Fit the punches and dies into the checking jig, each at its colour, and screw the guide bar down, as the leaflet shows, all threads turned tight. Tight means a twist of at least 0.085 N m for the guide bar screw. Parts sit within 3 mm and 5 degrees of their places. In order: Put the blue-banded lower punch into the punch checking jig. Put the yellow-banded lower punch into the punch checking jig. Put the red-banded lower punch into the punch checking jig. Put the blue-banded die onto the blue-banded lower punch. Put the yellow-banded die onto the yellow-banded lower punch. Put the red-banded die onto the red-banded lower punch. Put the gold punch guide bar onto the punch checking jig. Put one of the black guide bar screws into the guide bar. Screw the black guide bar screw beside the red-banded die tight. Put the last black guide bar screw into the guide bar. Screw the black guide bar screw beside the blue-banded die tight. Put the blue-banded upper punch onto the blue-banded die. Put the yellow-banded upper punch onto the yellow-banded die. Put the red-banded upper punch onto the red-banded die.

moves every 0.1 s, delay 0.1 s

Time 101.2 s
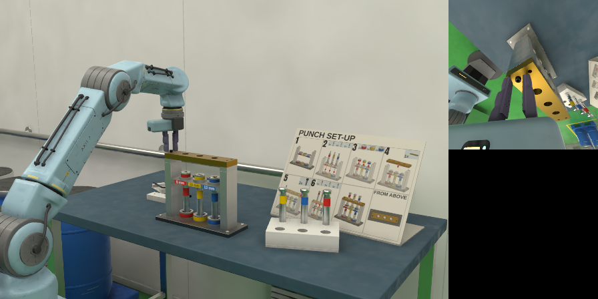C511 R461575622501600501571499570019e431524546

R497501502500446500500
R496501501500446500500
R496500500500447500500e509501496
R496500500500446500500
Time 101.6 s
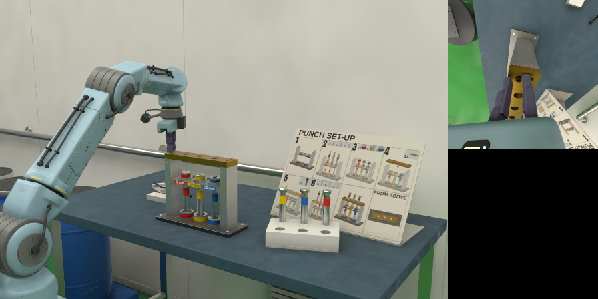C511 R460575623501600501509499600019e433524545

R497500499500446500500
R496500499500446500500
R497500498500446500500
R498500497500447500500
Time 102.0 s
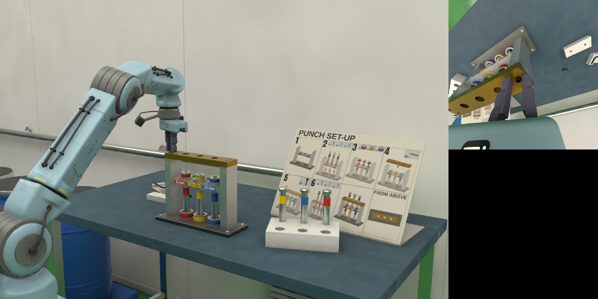C511 R459575622501600501426500568019e437524543

R497500497500446500500
R498500496500448500500e509501494
R500500496500448499500e510501493
R501500496500448500500
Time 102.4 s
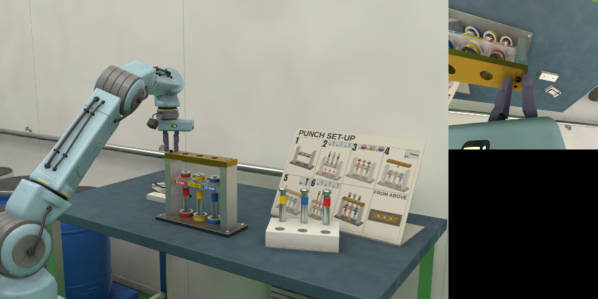C511 R458575621501600500400501496019e440524541

R501500497500448500500
R502501497500448500500
R502500497500448500500
R503500497500449500500
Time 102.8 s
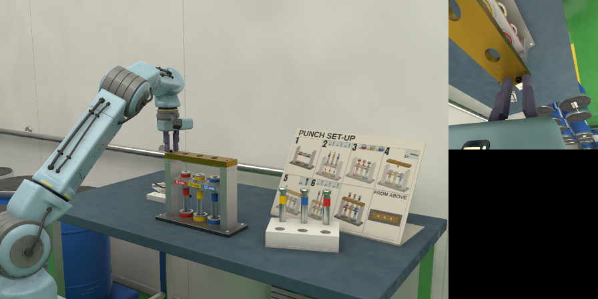C511 R459575619501600500432501427019e443525539

R503500498500449500500
R503500499500450500500e511506497
R503500500500451500500
R504500500500451500500e516511498
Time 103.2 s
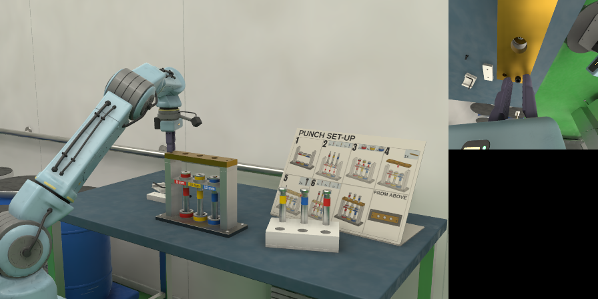C511 R460575619501600501491501400019e446526538

R502500501500461500500e517513500
R502500502500482500500
R499500503500496500481
hold
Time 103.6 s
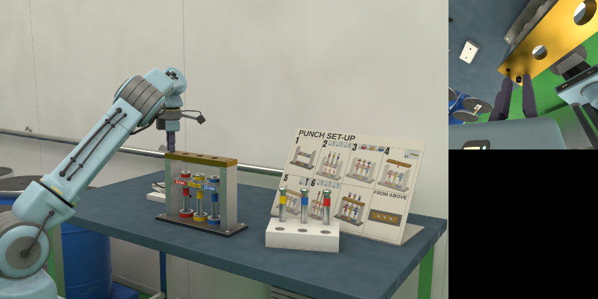C511 R460575620501600501535500406018e451530538

hold
hold
R500500500
hold
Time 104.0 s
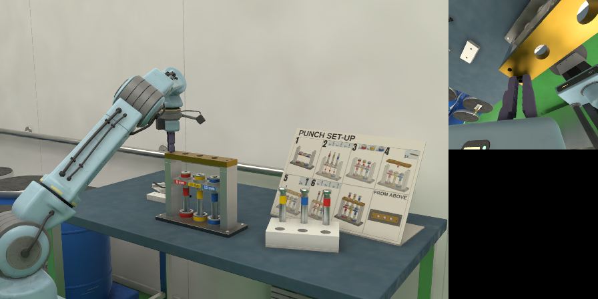C511 R460575620501600501535500406009e451530538

R500500500500511500500e495495501
R499501499500530500500e485488501
R499500500500545500500
R498500500500550500500
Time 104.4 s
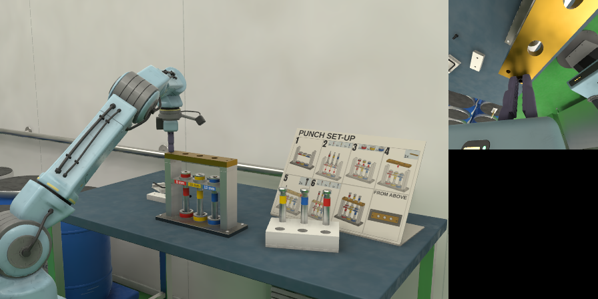C511 R460575620501600501506501400009e448528539

R498501500500550500500
R499501500500550500500
R499501501500551500500
R499501501499551500500
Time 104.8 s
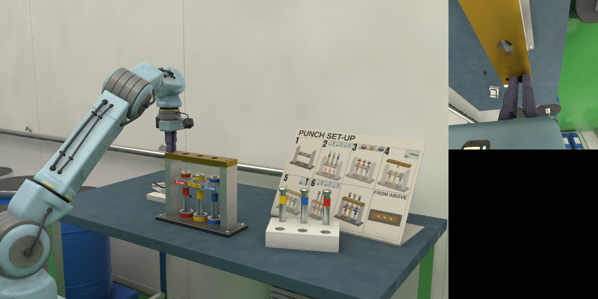C511 R459575620501600501436501423009e444526539

R499501501499551500500e495499503
R500501502500552500500
R500501502500552500500
R500501502499551500500
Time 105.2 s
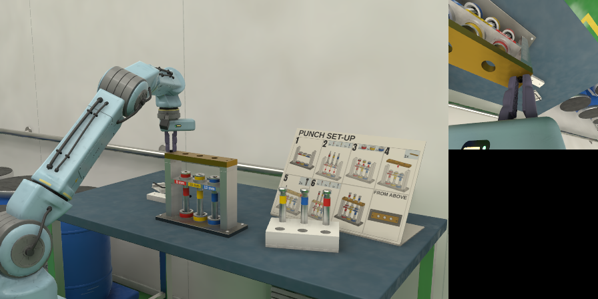C511 R459575621501600501400501490008e441525540

R501501502499551500500
R501501502500552500500
R502501501500552500500e495500503
R502501501500552500500
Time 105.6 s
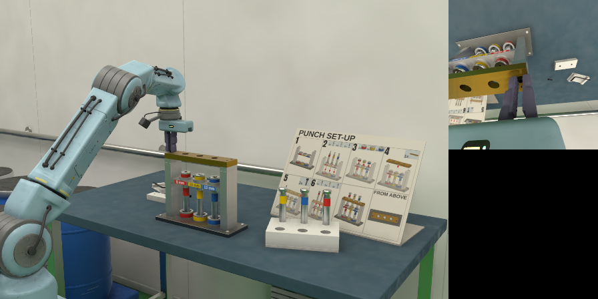C511 R459575621501600501422500562008e437524542

R502501501500552500500
R502501501500553500500
R502501500499554500500
R502501500499553500500e496500503
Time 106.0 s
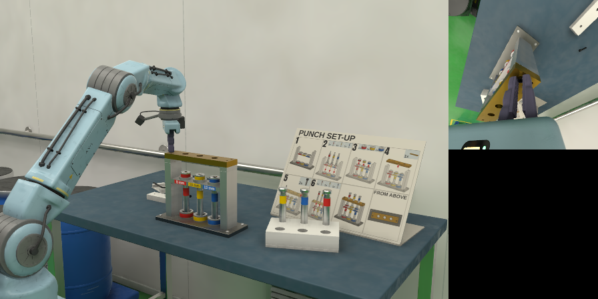C511 R460575622501600501499499600008e433523544

R502501499500554500500
R502501499500554500500
R502500499500554500500
R502500498500554500500
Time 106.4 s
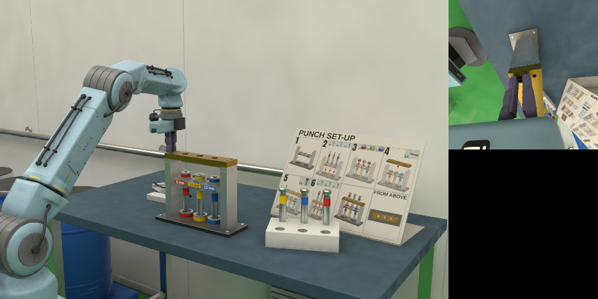C511 R461575622501600500571499570008e431523545

R501500498500555500500
R501500498500554500500
R500500498500554500500e493497501
R500500498500554499500
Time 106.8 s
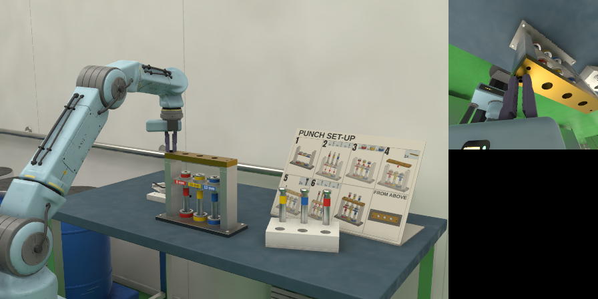C511 R461575621501600500600499496008e427522546

R500500498500554499500
R499500498500551500500
R500500499500531500500
R500500500500511499500
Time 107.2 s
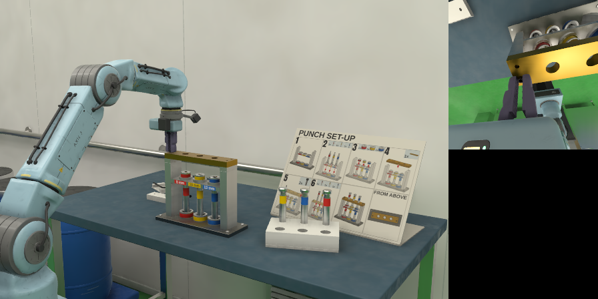C511 R461575620501600500577500436008e424521547

hold
R500500500500500500500
R500500500500500500510
hold
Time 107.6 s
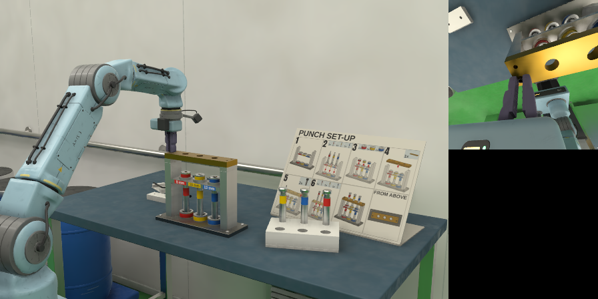C511 R461575620501600500575499433009e423521547

hold
hold
R500500500500496500500
R502499500500478500500
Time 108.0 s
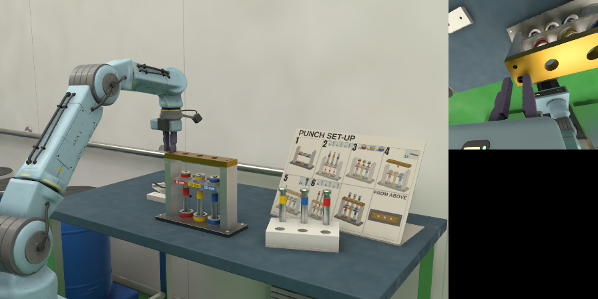C511 R461575620501600500575499434019e423521547

R504498501500459500500
R504499502500451500500e514504496
R501500503500449501500
R501500503500448501500
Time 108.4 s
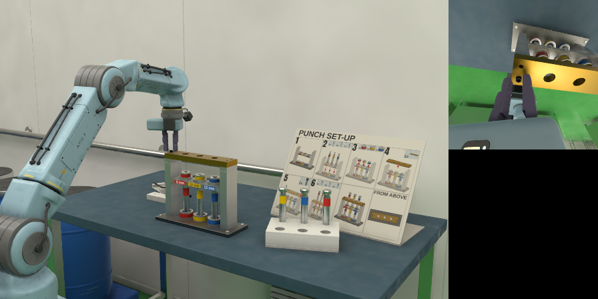C511 R462575621501600501600499498019e428522546

R499500504500447500500
R499500503500446500500
R498501503500446500500
R498501503500446500500
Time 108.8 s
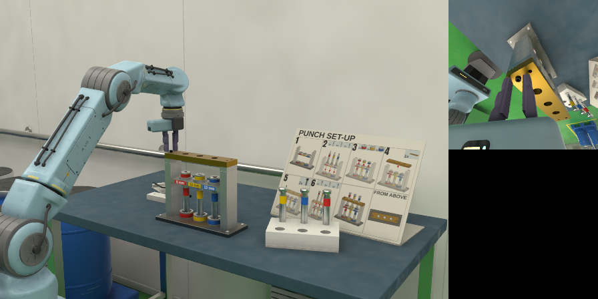C511 R462575622501600501571499570019e431524546

R496501502500447500500
R496500501500446500500
R496500501500446500500
R496500500499446499500e509502497
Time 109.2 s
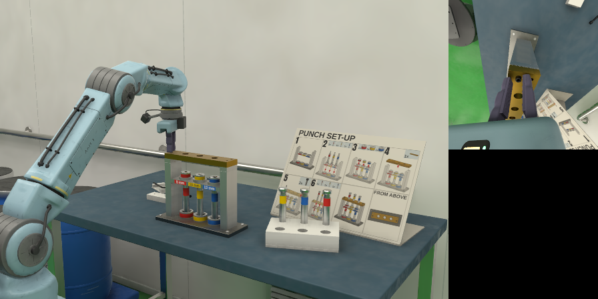C511 R460575623501600501508499600019e433524545

R497500499500447499500
R497500498500446500500
R496500498500446500500
R497500497500446500500
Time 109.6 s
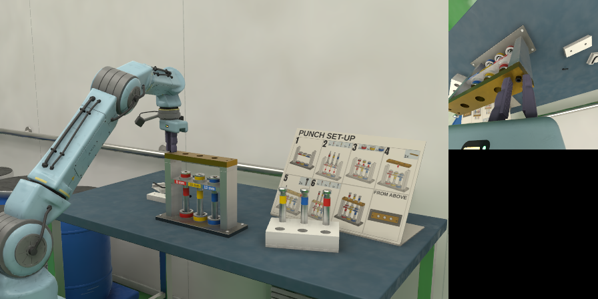C511 R459575622501600501426500568019e437524543

R498500496500447500500
R499500496500448500500
R499500497500448500500
R501500496500449500500e510502495
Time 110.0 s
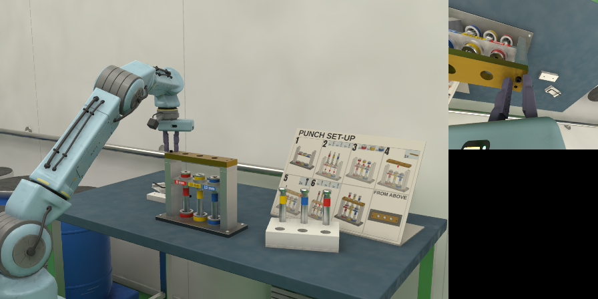C511 R458575621501600501400501495019e439524541

R501500496500449500500e510502495
R502500496500448500500e509502495
R502500498500449500500e508502496
R503500498500448500500
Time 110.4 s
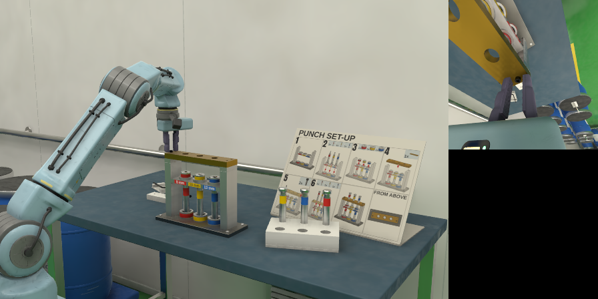C511 R459575619501600500432501426019e443525539

R503500498500450500500
R503500498500450500500
R504500500500450500500e511507498
R504500500500451500500e517512498
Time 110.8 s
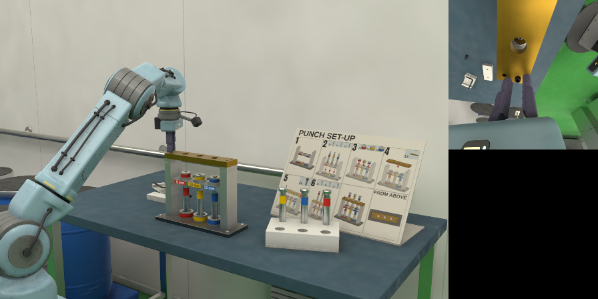C511 R460575619501600500491500400019e445526538

R503501501500462500500e517513500
R501500503500482500500
R499500504500495500481
hold
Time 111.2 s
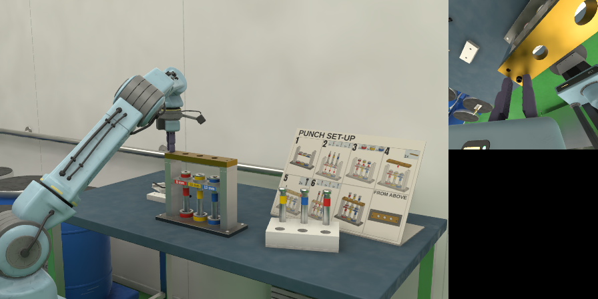C511 R460575620501600501535500406017e451530538

hold
hold
hold
hold
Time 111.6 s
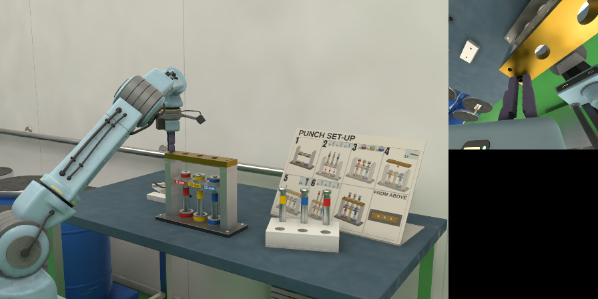C511 R460575620501600501535500406008e451530539

R500501499500511500500e495496500
R499501499500531500500e485489501
R498501499500545500500
R498501499500550500500
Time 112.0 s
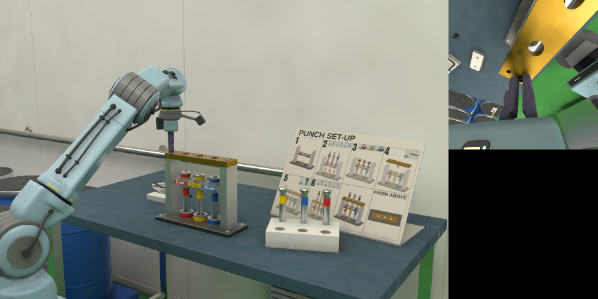C511 R460575620501600501497501400008e446527539

R498501500499550500500
R498501500499551500500
R498501501500552500500
R499501501500552500500
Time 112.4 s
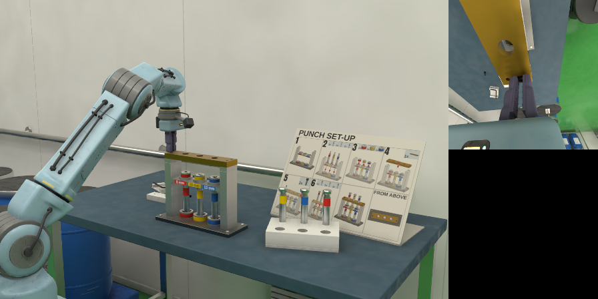C511 R459575620501600501429501430008e443525540

R499501501500551500500e495498503
R499501501499551500500
R500501502499552500500
R500501502500552500500
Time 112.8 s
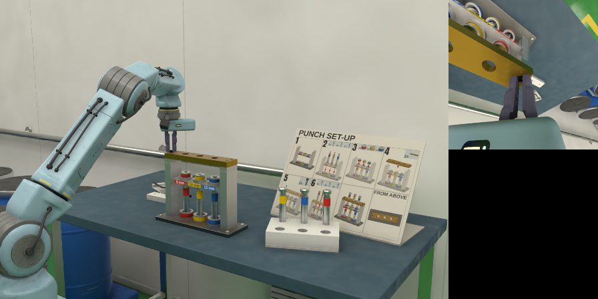C511 R459575621501600501401501490008e441525540

R500501502500552500500
R501501502500551500500e495500504
R501501502500551500500
R502501502500552500500
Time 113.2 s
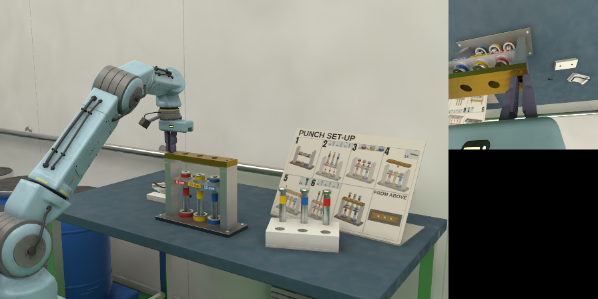C511 R459575621501600501422500563008e438524542

R502501501500551500500
R502501501500553500500
R502501501500554500500e496500503
R503501500500554500500
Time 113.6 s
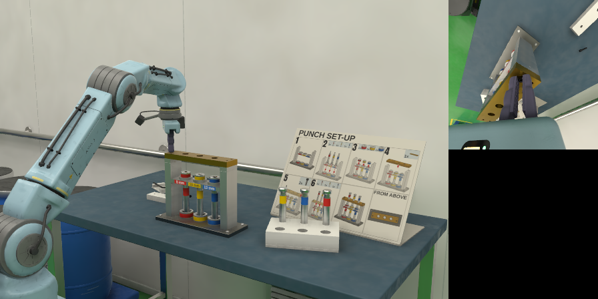C511 R460575622501600500500500600008e434523544

R503501500500553500500
R503501500500553500500
R502501499500554500500
R502501499500555500500
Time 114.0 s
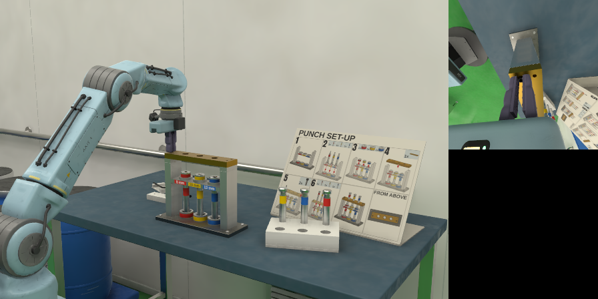C511 R460575622501600500564499577008e432523545

R502501498500554500500
R501501498500554500500e494497501
R501501498500554499500
R501501498500554499500
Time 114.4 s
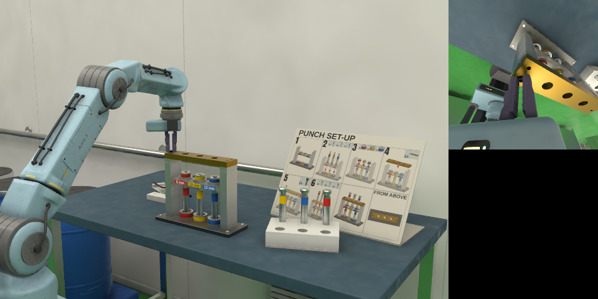C511 R461575621501600500600499495008e427522546

R500501498500553500500
R500500498500550500500
R500500499500531500500
R500500499500512499500
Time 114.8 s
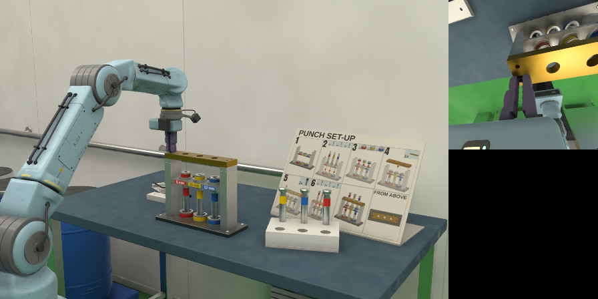C511 R461575620501600500576500435008e423521547

hold
hold
R500500500500499500510
hold
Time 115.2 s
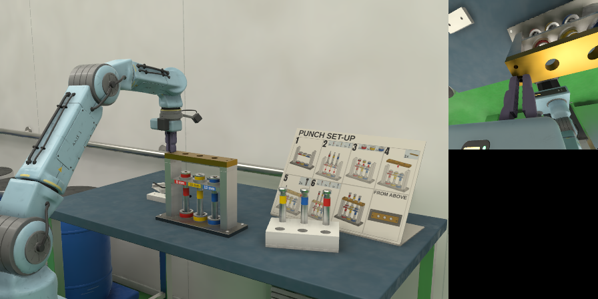C511 R461575620501600501574500433008e423521547

hold
hold
R500500500500497500500
R502500500500479500500
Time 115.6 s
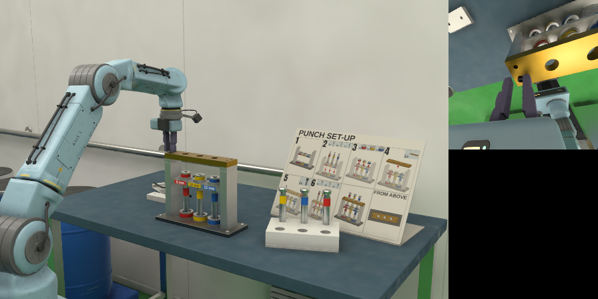C511 R461575620501600501576499435018e423521547

R504499501500459500500
R504499502500450500500e514504497
R501500503500449500500
R501500503499448500500
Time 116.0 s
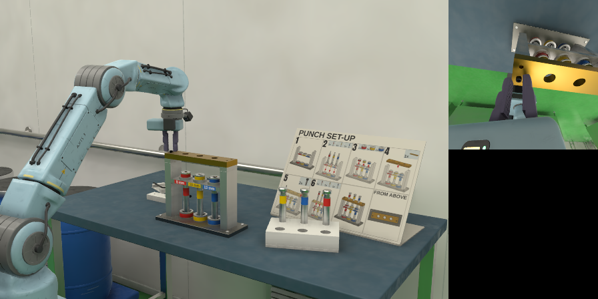C511 R462575621501600501599499487018e426522546

R499500504499447500500
R499501503500447500500
R498500502500446500500
R497500502500446500500
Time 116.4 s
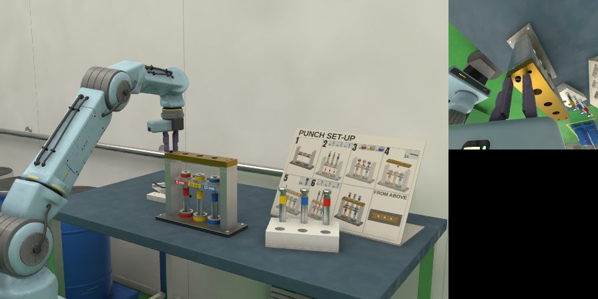C511 R462575622501600501578498562018e430523546

R497501503499446500500
R497501502499446500500e510503498
R496501501500446500500
R496500499500446500500
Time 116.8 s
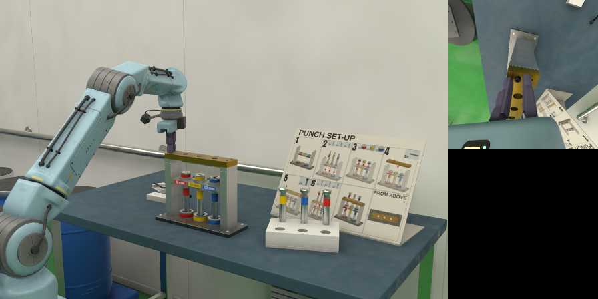C511 R460575623501600501499499600018e434524545

R495499499500446500500
R497500498500447500500
R497500497500446500500
R498500497500446500500
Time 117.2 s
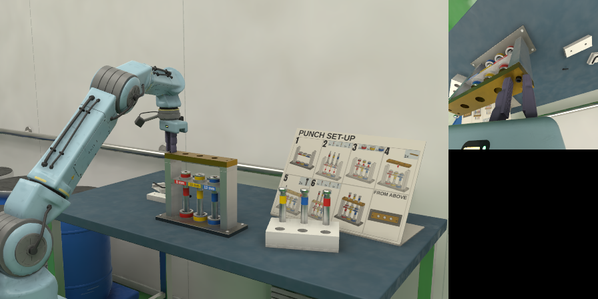C511 R459575622501600501427500568018e437524543

R498500497500446500500e509502495
R499500497500447500500
R499500496500449500500
R500500496500448500500
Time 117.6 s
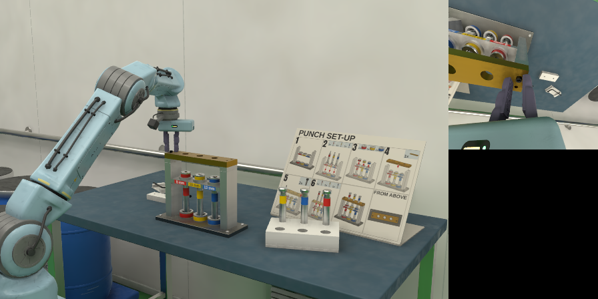C511 R458575621501600501400501505018e439524541

R501500496500448500500
R502500497500448500500
R502500497500449500500e510503496
R503500498500449500500
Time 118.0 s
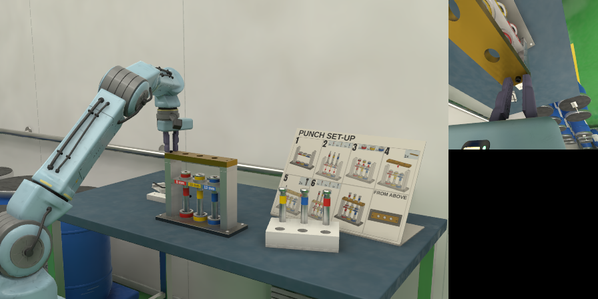C511 R458575619501600501425501434018e442524539

R504501498500449500500
R503500499500450500500
R503500499500451500500e511507498
R504500500500451500500e517512498
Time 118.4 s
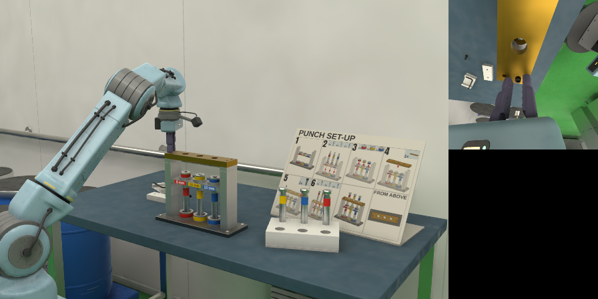C511 R460575619501600500501500400018e447527538

R503500501500462500500e517513500
R500500503500481500500
R499500504500495500482
hold
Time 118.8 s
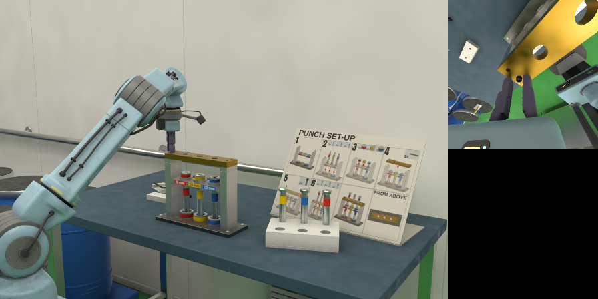C511 R460575620501600500535500406017e451531538

hold
hold
hold
hold
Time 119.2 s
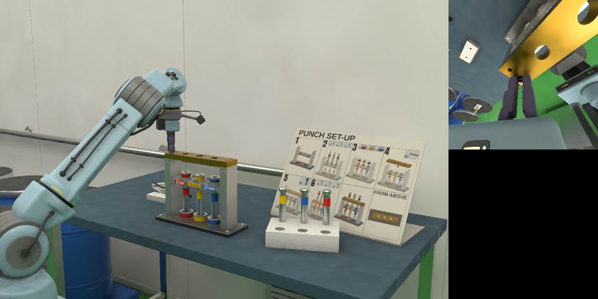C511 R460575620501600500535500406008e451531539

R500501500500511500500e494495500
R499501499500531500500e485488501
R498501499500546500500
R498501500500550500500
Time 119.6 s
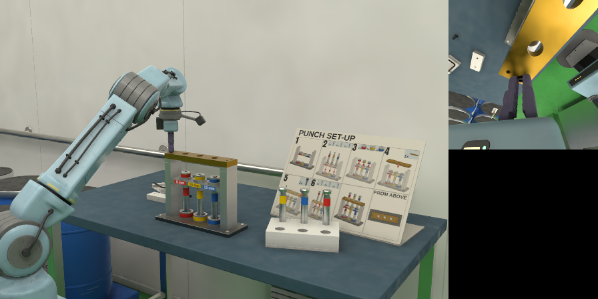C511 R460575620501600501496501400008e447527539

R498501500500550500500
R498501500500550500500
R499501501500550500500
R499501501499551500500
